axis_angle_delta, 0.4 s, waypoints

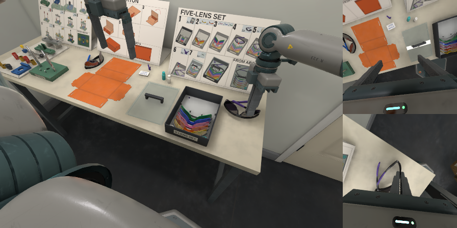R 616 -1 52, -20 -12 -97, -83 -50 23, 4. L 488 496 219, 0 0 -100, 0 -100 0, 128. Base. Camera 121 43 523, 54 33 -77, 52 -85 0

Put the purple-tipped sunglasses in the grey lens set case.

right position: -1.7 3.7 7.4; rotation: -0.12 0.03 0.99 0.3; gripper: 0.0
left position: -0.1 0.0 0.0; rotation: 0.50 -0.86 0.02 0.1
base: 0.1 -0.1 0.0
